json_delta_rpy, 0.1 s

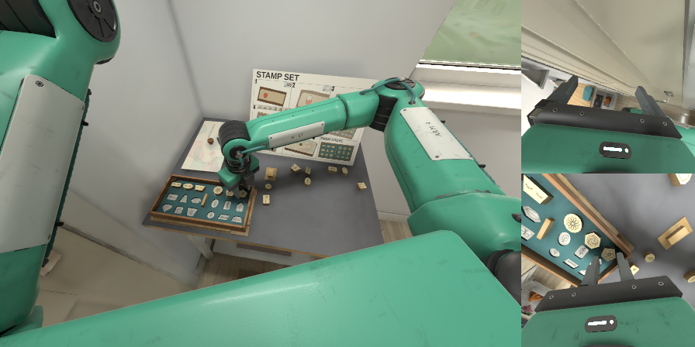R 454 -27 59, 0 1 -100, 53 -85 0, 33. L 238 295 767, -39 76 -52, 68 -15 -72, 110. Base. Head -12 52. Camera 128 -16 558, 60 -13 -79, -21 -98 0

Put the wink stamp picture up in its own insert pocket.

{"right": {"position": {"x": -0.1, "y": -2.3, "z": 0.8}, "rotation": {"roll": 0.0, "pitch": 0.1, "yaw": -1.5}}}
